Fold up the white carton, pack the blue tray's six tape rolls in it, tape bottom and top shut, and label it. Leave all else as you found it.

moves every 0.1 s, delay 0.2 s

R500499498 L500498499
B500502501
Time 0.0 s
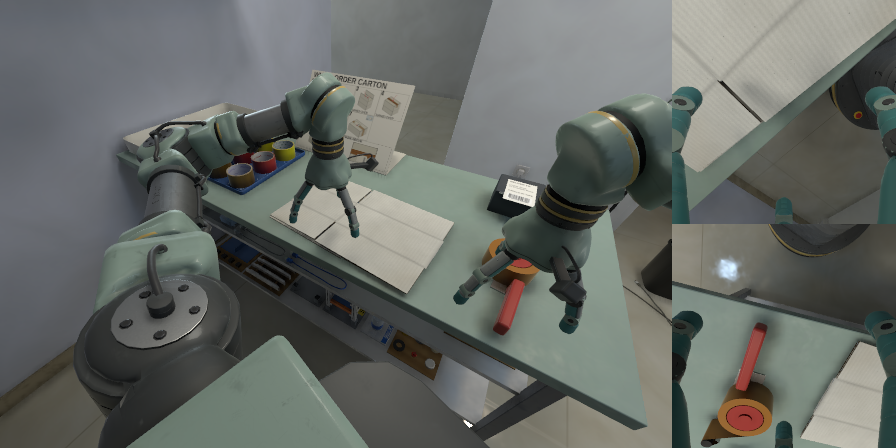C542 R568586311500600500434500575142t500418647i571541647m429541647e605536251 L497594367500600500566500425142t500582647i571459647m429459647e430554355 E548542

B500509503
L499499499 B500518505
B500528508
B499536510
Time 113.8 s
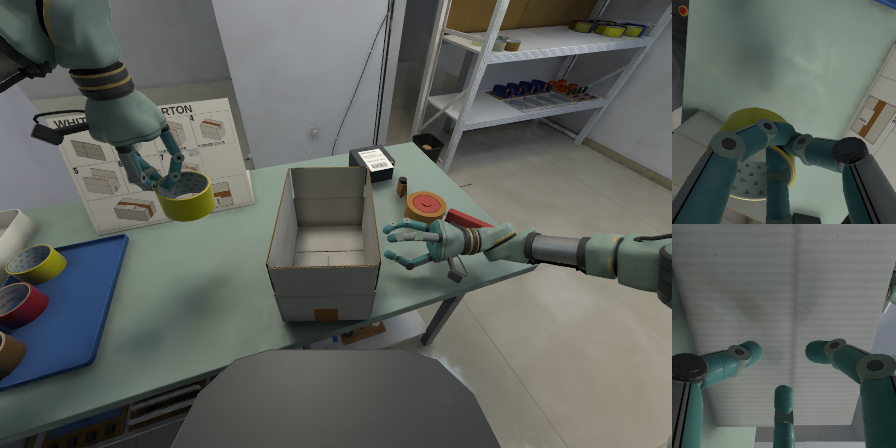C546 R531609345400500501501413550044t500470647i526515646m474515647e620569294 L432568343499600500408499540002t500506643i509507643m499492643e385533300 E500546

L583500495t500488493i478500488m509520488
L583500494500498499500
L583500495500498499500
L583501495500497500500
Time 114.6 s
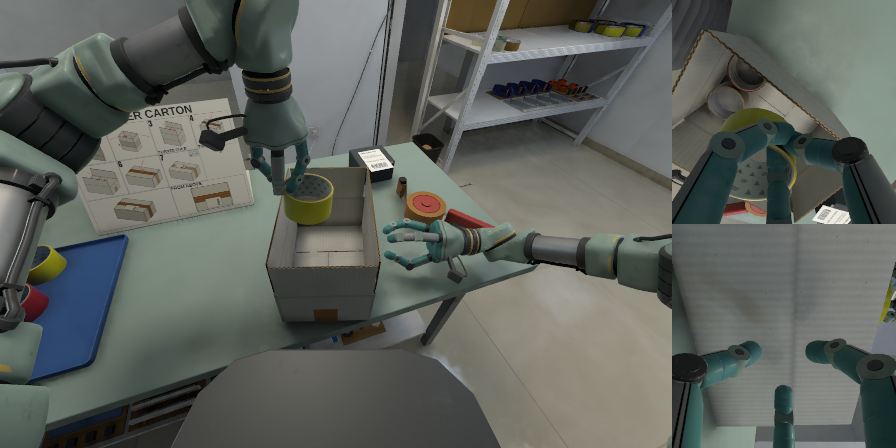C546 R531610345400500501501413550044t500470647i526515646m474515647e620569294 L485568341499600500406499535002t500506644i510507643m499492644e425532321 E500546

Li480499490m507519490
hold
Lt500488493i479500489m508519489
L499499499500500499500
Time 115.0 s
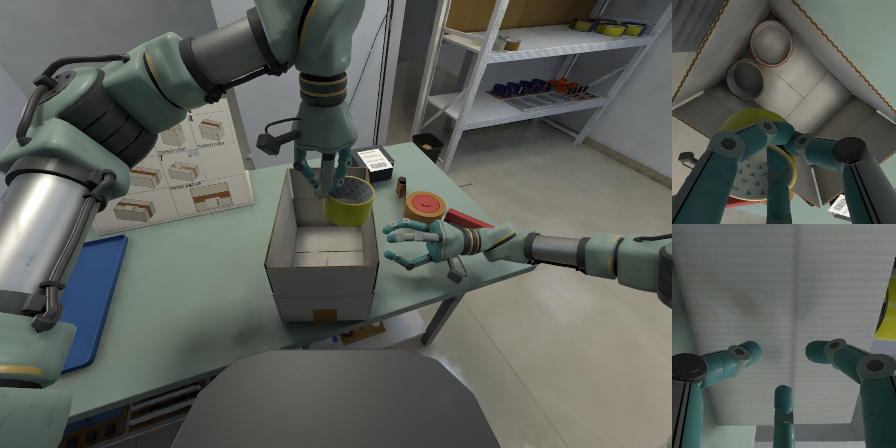C546 R530610345400499501501413550044t500470647i526515646m474515647e619569294 L496569340499600500406499534002t500507644i510507643m499492644e432532322 E500546

hold
L498501501501496499500
L495506504502489497500
L493510506503483496500
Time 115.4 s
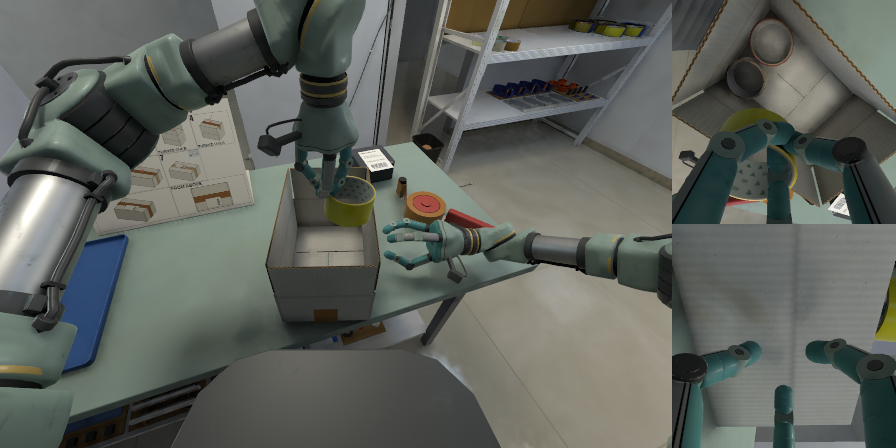C546 R531609345400500501501413550044t500470647i526515646m474515647e619569294 L496569340500600500406500534002t500507644i510507643m499492644e432532323 E500546

L492514508504479495500e486516500
L492517508504478495500
L493523507504480496500
L495534505503485497500
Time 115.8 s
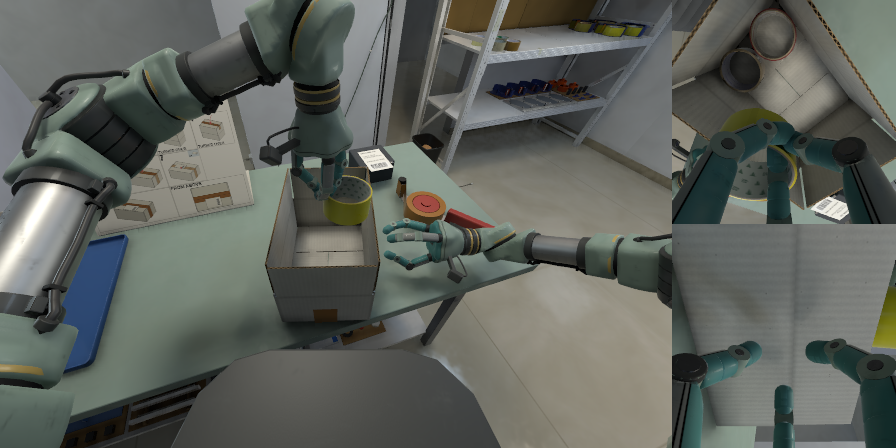C546 R531609345400500501501413550044t500470647i526515646m474515647e619569294 L495572342503600504401503516002t500507644i510507643m499492644e428537323 E500546

L497547503502491498500
L499557501
L501560500
L503559499
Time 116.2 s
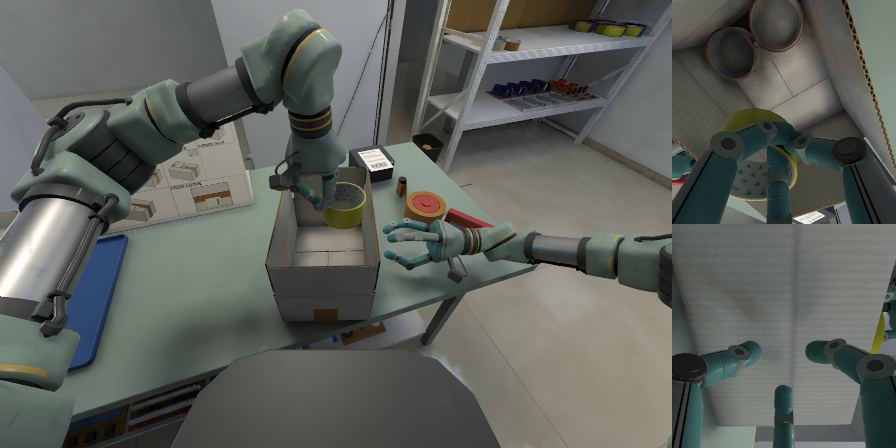C546 R531609345400500501501413550044t500470647i526515646m474515647e620569294 L494584344506600508400506500002t500507644i510507643m499492644e425548323 E500546

L504557499
L503555499
L502552499
L501546497e499528495
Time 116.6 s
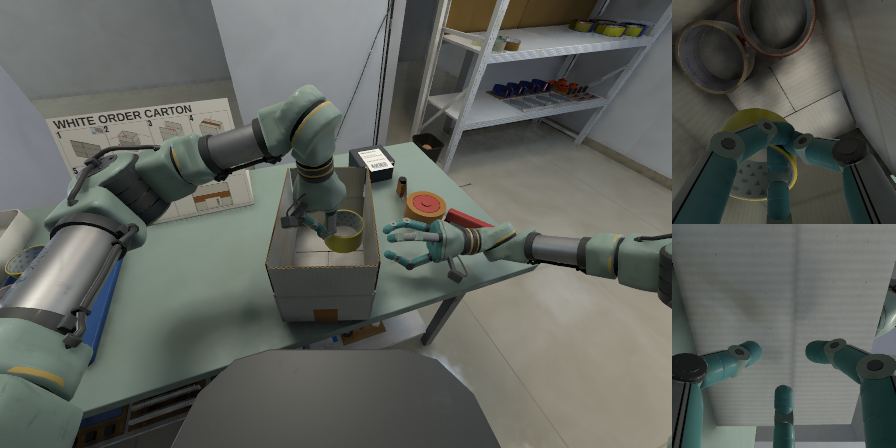C546 R531609345400500501501413550044t500470647i526515646m474515647e620569294 L495603345506600508400506500002t500507644i510507643m499492644e425562322 E500546

L501538495e501521496
L502529493
L503521492
L503513493
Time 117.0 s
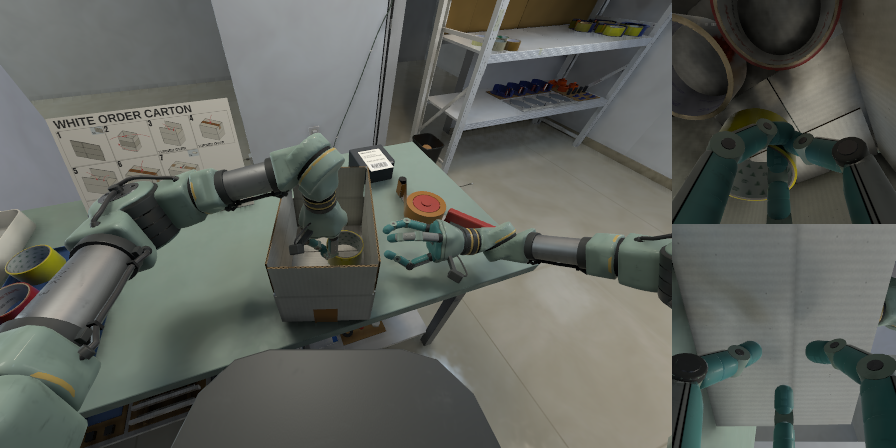C546 R531609345400500501501413550044t500470647i526515646m474515647e620569294 L496618344506600508400506500002t500507644i510507643m499492644e425570321 E500546

hold
hold
hold
hold
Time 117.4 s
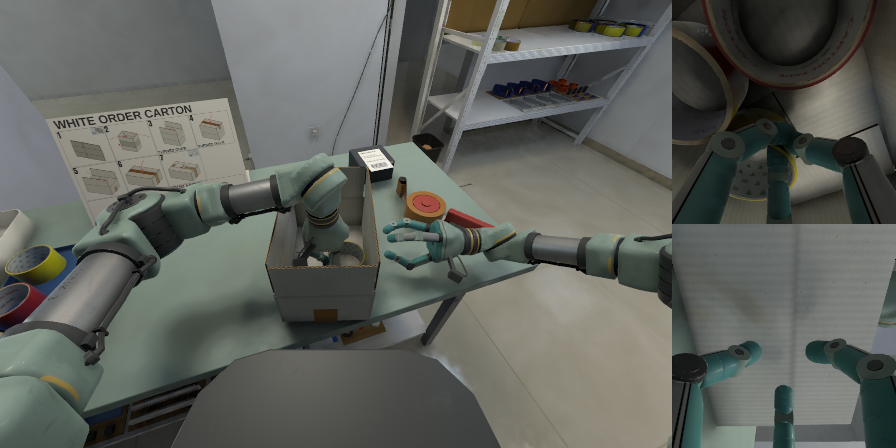C546 R531609345400500501501413550044t500470647i526515646m474515647e620569294 L497623342506600508400506500002t500507644i510507643m499492644e425573320 E500546

hold
L498499499
L497499499
L496499499
L497499499
hold
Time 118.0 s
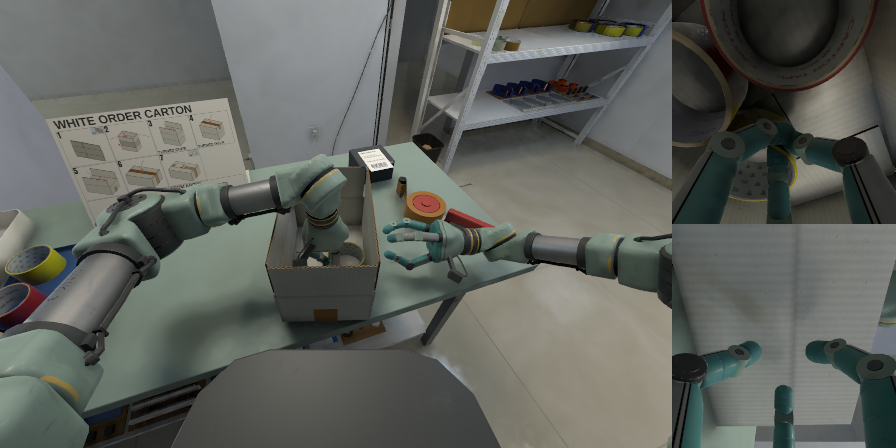C546 R531609345400500501501413550044t500470647i526515646m474515647e619569294 L496623342506600508400506500002t500507644i510507643m499492644e425573320 E500546

hold
Lt500489494i482503490m510515490
Lt500495497i492501496m505506496
Lt500501500i500499500m499500500
Lt500502500i501498500m498500500
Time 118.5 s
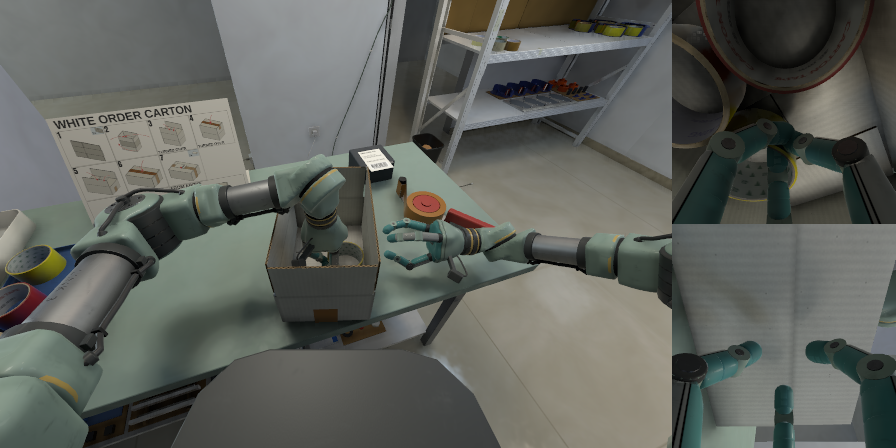C546 R531609345400500501501413550044t500470647i526515646m474515647e619569294 L496623342506600508400506500002t500507644i510507643m499492644e425573320 E500546

Lt500503500i501498500m497499500
Lt500504500i502497500m496499500
Lt500503500
hold
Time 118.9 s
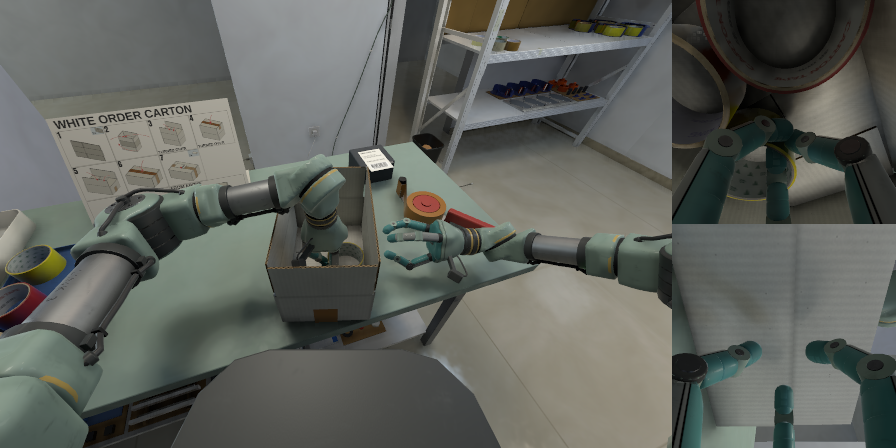C546 R531609345400500501501413550044t500470647i526515646m474515647e620569294 L496623342506600508400506500007t500509644i513507643m497490644e425573320 E500546

hold
L499489499t500507501i505491502m491498501
L499475499t500509502i505488503m489499502
L499457500t500508502i504488503m490498502
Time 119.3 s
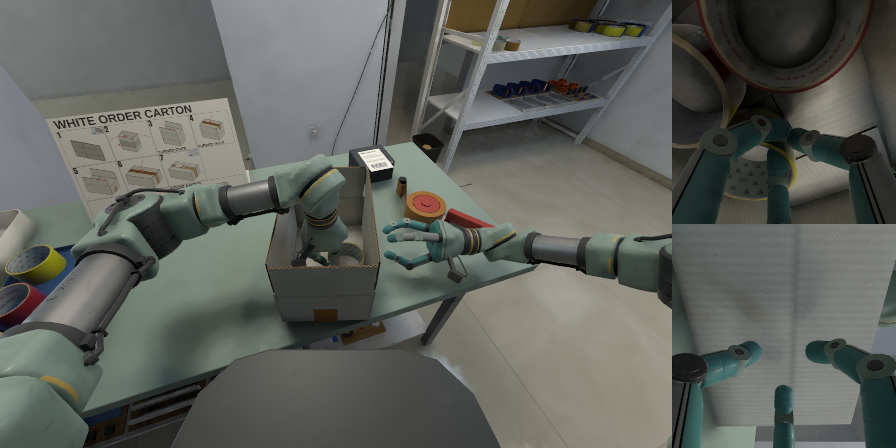C546 R531609345400500501501413550044t500470647i526515646m474515647e620569294 L496623342506600508400506500010t500512644i514505643m494490644e425573320 E500546

L499442500i502491502m493500502
L498433501t500502501m496500501
L498429501
L496430500499506501500
